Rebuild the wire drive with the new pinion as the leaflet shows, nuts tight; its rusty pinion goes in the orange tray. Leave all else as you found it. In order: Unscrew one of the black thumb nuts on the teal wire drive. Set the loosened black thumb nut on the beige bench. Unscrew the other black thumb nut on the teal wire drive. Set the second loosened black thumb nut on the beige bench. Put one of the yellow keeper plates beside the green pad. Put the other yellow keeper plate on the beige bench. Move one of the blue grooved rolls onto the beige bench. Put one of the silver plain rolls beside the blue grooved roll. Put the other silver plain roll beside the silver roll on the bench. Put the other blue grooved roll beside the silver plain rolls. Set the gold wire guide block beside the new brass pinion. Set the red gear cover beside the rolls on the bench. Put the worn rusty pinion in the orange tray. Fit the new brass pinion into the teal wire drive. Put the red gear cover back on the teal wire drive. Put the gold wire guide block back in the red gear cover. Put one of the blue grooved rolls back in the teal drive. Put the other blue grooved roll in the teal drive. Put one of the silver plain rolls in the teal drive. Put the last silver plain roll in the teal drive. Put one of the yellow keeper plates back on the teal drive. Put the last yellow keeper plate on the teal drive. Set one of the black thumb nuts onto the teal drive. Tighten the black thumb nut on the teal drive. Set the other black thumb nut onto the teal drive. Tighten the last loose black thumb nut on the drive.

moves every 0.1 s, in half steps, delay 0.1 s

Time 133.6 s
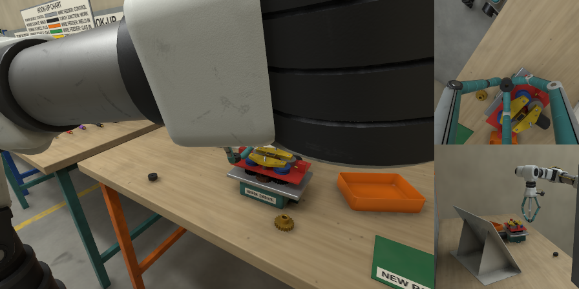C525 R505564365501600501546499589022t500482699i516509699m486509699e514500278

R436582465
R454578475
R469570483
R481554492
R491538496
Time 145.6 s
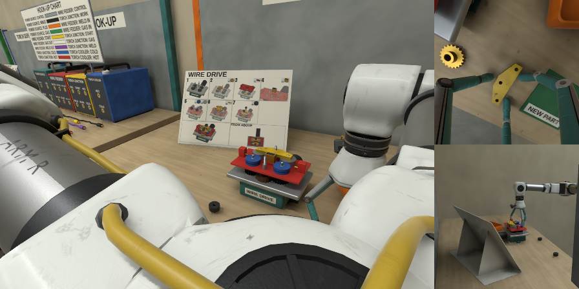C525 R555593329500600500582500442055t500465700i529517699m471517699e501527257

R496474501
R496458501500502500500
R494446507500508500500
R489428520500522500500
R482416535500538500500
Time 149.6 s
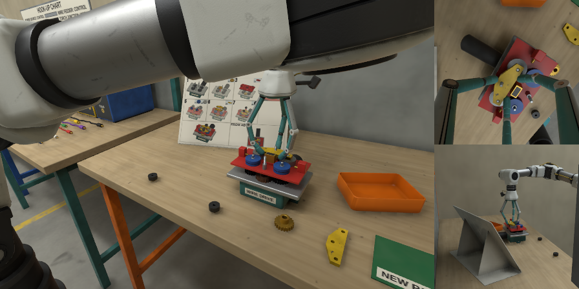C525 R532568380501600500443500418041t500475699i523515698m477515698e517492292

Rt500509498i495494499m503495500
Rt500508499i496494499m502495500
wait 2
Ri497493499m501494499
R498498500
R498492500
R498484500
R496474499i498493499m501494500
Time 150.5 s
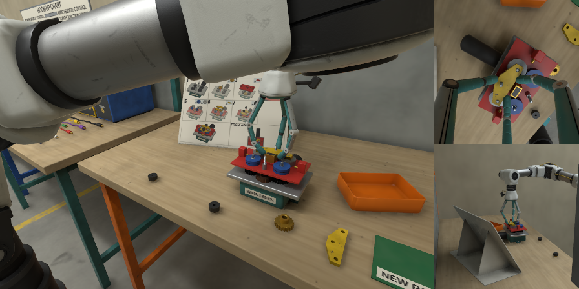C525 R533568380501600500443500418039t500474699i522514698m478514698e517492292

R496464499
R492450500
R482440500i499493499m501494499
R458444496
R432458494e496498489
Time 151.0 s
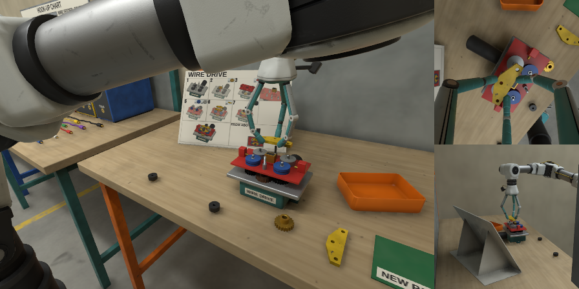C525 R531558380501600500443501418039t500474700i522514698m477513699e516490292

R403482494e499508487
R384502494
R377520492
R377532492500500502500
R379542490
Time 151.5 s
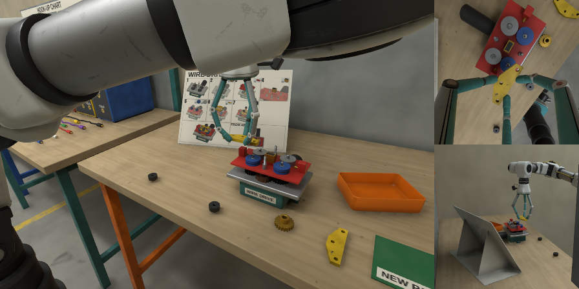C525 R508558378501600500443501418039t500474700i522513698m477513699e516489290

R383550491
R387556492
R391562493e508504529
R397570492e510508535
R407576493
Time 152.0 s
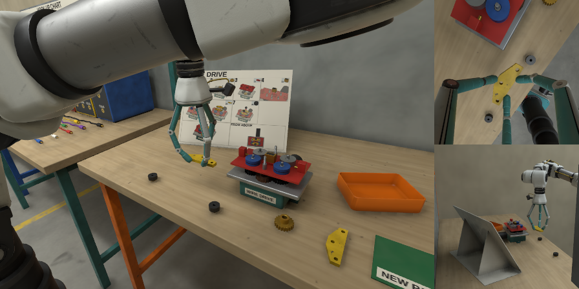C525 R483571376501600500443500418039t500474700i522513698m477513699e516488295

R427574495
R446568496
R466554498
R482540498
R492522500e501504502
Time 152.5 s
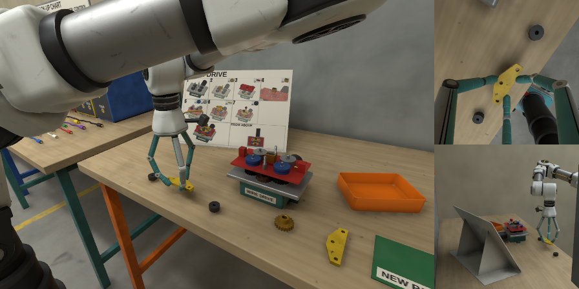C525 R469586375501600500443500418039t500474700i522513698m477513699e518487306

R496508499e499500496
hold
hold
hold
hold
R496510499
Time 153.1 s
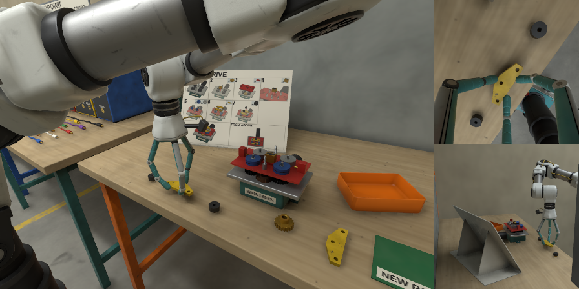C525 R469589375500600500443500418039t500474700i522513698m477513699e518487308

R496520499
R496526499t500510497m500494499
R498520501t500507498i499495500m500496500e501502502
Rt500502500i500498500m500499500e500500500
Rt500499500i501500500m499500500
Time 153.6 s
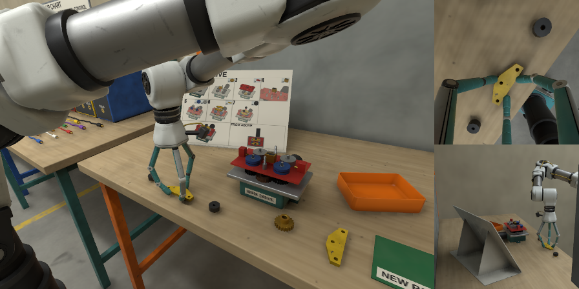C525 R469593375500600500443500418040t500474699i522514699m477513699e518488310

Rt500499500i501501500m499501500
Rt500499500i502501500m498501500
Rt500498500i503501500m497501500
Rt500493500i505502500m495502500
Ri506503500m494503500
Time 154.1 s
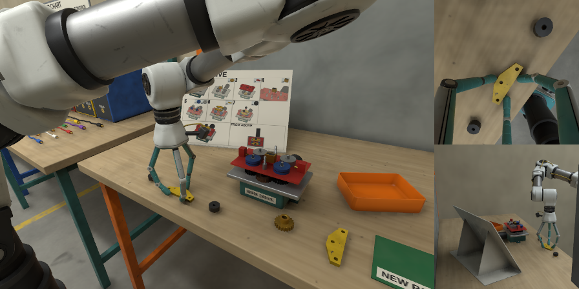C525 R469593375500600500443500418046t500470700i525515699m475515699e518487310

hold
R496496499
R496488499i501500501
R498476500t500503500i499499501m502499501
R500460500t500506500i496498501m503498501
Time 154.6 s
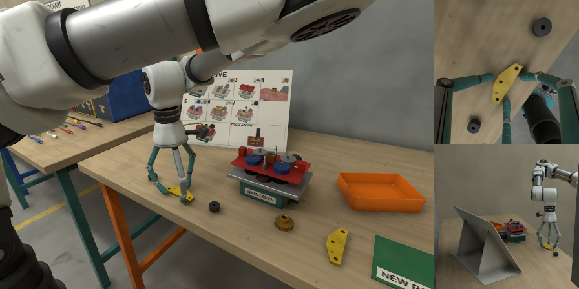C525 R469592375500600500443500418058t500465700i530518699m470518699e518487310

R504448499500502500500i496497500m504498501
R517434496500508500500t500504500i496497500m505497500
R534422494500516500500t500505498i494496498m506496498
R558416491500524500500t500501500i498499500m502499500
R577416487500528500500
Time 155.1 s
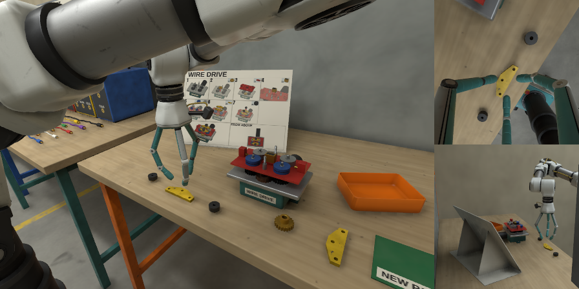C525 R474579375500600500438500422040t500474699i523513699m477513699e517485302

R594424485498532500500e491538422
R603432483498532500500
R608444484498534500500
R613450483499534498500
R615460482499534498500
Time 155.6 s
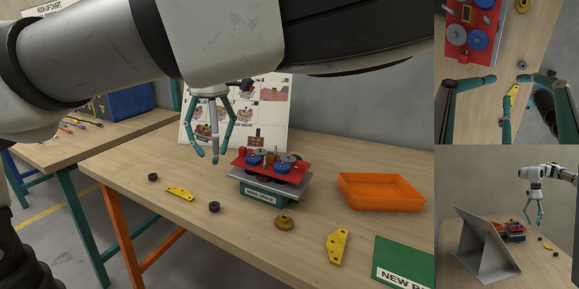C525 R496563372499600500420500440044t500472700i524514700m476514700e515491285

R617466482499534498500
R617474482499536498500
R613482483499534498500
R598494484500532498500
R581504486500526498500
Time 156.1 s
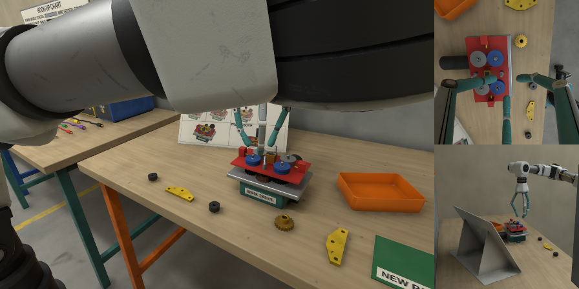C525 R524557368499600500407499464044t500472700i524514700m476514700e513494280

R556512490501518496500e502514500
R534516496e502516499
R513514499499504498500
hold
hold
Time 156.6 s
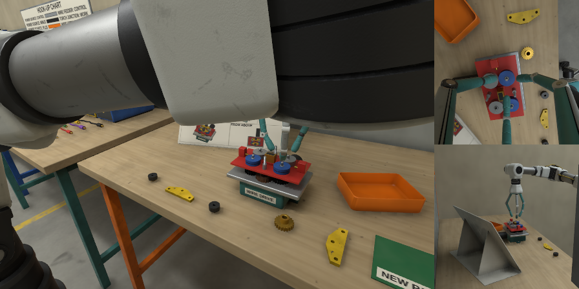C525 R534560366500600500403500474044t500472700i524514700m476514700e514496280

R496496499
hold
R498498500
R498510500
R498522500
R496534499
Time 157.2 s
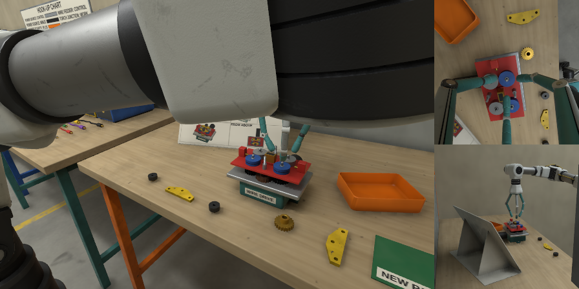C525 R534561366500600500403500475044t500472700i524514700m476514700e514496280

R496538499
R496534499
R498526500t500504500i497498500m503498500
R498516500t500506500i495497500m505497500
Rt500506500i495497500m505497500
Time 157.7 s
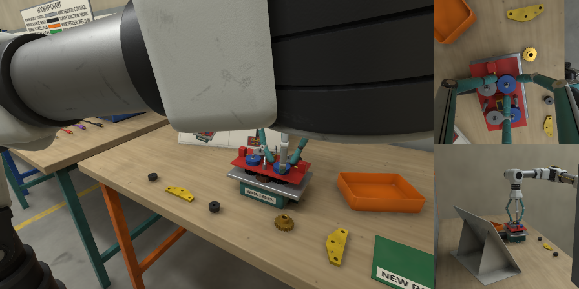C525 R534569366500600499403500474042t500473700i524514700m476514700e514498280

Rt500506500i495497500m505497500
Rt500504498i495497498m505497498
Rt500507497i490494496m510494496
Rt500511496i485492494m515491494
Ri485492495m515491495
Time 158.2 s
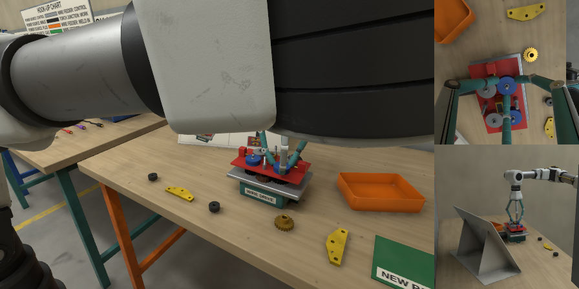C525 R534570366500600499403500474033t500478699i520511699m480512699e514498280

Rt500511497
R496486501
R496474501
R496458501
R496446501
R491442502
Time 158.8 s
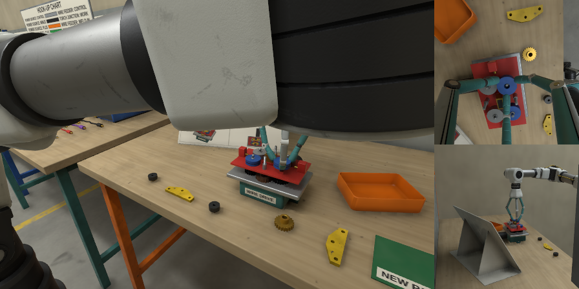C525 R534566366500600500403500474033t500478699i520511699m480512699e514498280

R484446507500502500500
R467458519500508500500
R445470532500512500500
R421484547500516500500e506476528
R407496556500518500500
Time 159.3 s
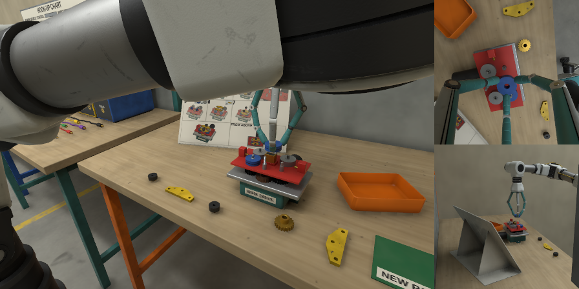C525 R528557370500600500402500479033t500478699i520511699m480512699e514492282

R397510562500520500500
R395520564500520500500
R395530564500518500500e507466565
R397536562501518502500
R400546561501518502500
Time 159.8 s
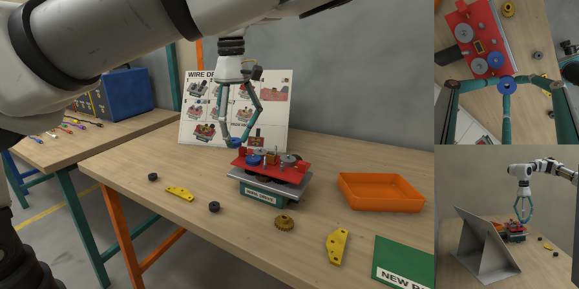C525 R505561384501600499400501494033t500478699i520512699m480512699e515483295

R405556556501518502500
R414568550502516500500e504492579
R426576544502514500500m515492495
R445576532502510500500
R462570520
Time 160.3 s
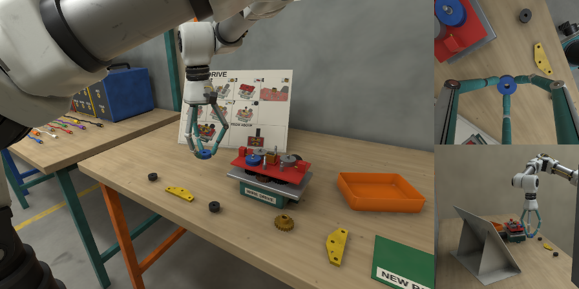C525 R486576396501600499400501507033t500478699i520512699m480512699e515477316

R479556510
R489540504
R496520501
hold
hold
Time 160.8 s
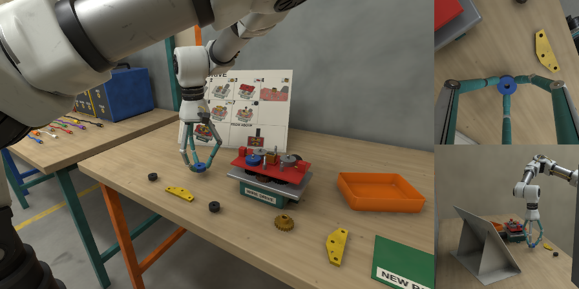C525 R482587399500600500400500509033t500478699i520512699m480512699e516479324

R498498500
hold
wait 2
R496510499
R496522499e505516503
R496528499e508520502
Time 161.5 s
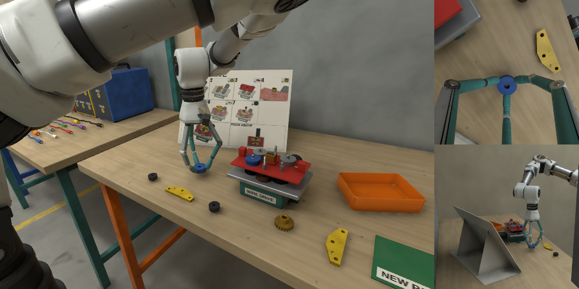C525 R482588398500600500400500508033t500478699i520512699m480512699e516479324

R496522499t500508498i489493497m512494497
Rt500503499i496498499m504498499
Rt500499500i500501500m499500500
Rt500499500i501501500m499500500
Rt500498500i501501500m498501500
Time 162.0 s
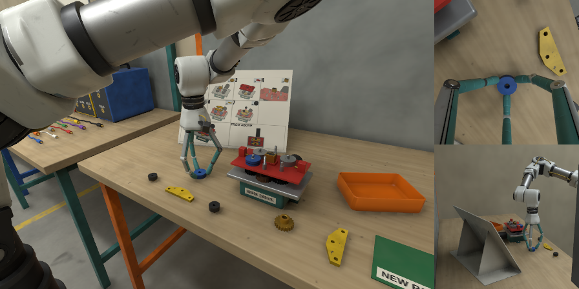C525 R482592398500600500400500508036t500477699i521512700m478513700e516482326

Rt500498500i502501500m498501500
Rt500495500i504502500m496502500
hold
hold
R498488500
R498476500t500499501
